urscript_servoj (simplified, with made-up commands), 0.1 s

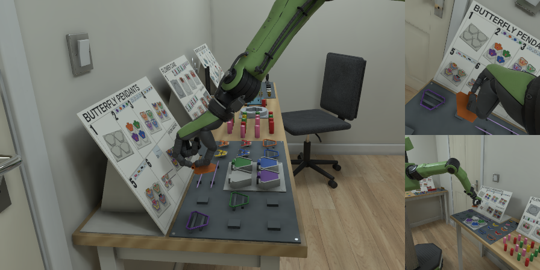R joints -50 111 95 -7 125, 486 -475 90, 8 12 -99, 98 -22 5, 0, tips 18 35 106, 19 54 108, 7 45 63, -10 43 56. Torso joints 680. Base. Camera 497 256 421, -5 -94 -32, -100 7 -6
servoj([-0.8759, 1.9353, 1.6614, -0.1247, 2.1834])
rq_move(255)
set_thumb([0.018, 0.035, 0.106])
set_index([0.019, 0.054, 0.108])
set_middle([0.007, 0.045, 0.063])
set_ring([-0.010, 0.043, 0.056])
set_torso([0.680])
set_base([0.000, 0.000, 0.0000])

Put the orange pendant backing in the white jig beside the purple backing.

servoj([-0.8768, 1.8671, 1.6037, -0.0488, 2.1241])
rq_move(254)
set_thumb([0.018, 0.040, 0.104])
set_index([0.020, 0.050, 0.106])
set_base([0.000, 0.000, -0.0006])
